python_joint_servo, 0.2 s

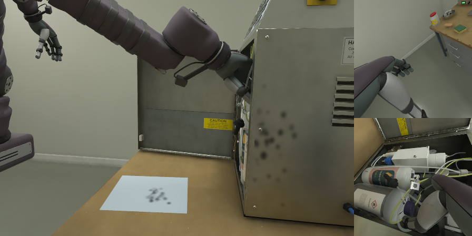R joints -23 -43 -87 108 -113 14 2, 86 -889 231, -23 -68 -70, 95 -32 0, 24, tips 14 15 139, 16 71 140, 7 35 80, -9 32 70, -23 32 63. L joints -27 18 18 94 129 -63 -121, 482 -80 370, 0 0 -100, -100 0 0, 114, tips 15 24 137, 21 -109 141, 4 -109 141, -13 -110 136, -28 -111 118. Torso joints 520. Camera -512 -779 309, 97 15 -17, 16 -99 2
right.servo_j([-0.396, -0.755, -1.525, 1.878, -1.965, 0.237, 0.035])
right.gripper.move(0.024)
right.move_thumb(0.014, 0.015, 0.139)
right.move_index(0.016, 0.071, 0.140)
right.move_middle(0.007, 0.035, 0.080)
right.move_ring(-0.009, 0.032, 0.070)
right.move_little(-0.023, 0.032, 0.063)
left.servo_j([-0.476, 0.309, 0.322, 1.637, 2.254, -1.093, -2.106])
left.gripper.move(0.114)
left.move_thumb(0.015, 0.024, 0.137)
left.move_index(0.021, -0.109, 0.141)
left.move_middle(0.004, -0.109, 0.141)
left.move_ring(-0.013, -0.110, 0.136)
left.move_little(-0.028, -0.111, 0.118)
torso.move(0.520)

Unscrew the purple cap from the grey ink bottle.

right.servo_j([-0.448, -0.846, -1.471, 1.897, -2.154, 0.473, 0.235])
right.gripper.move(0.029)
right.move_thumb(0.015, 0.010, 0.139)
right.move_index(0.014, 0.071, 0.140)
right.move_little(-0.023, 0.031, 0.063)
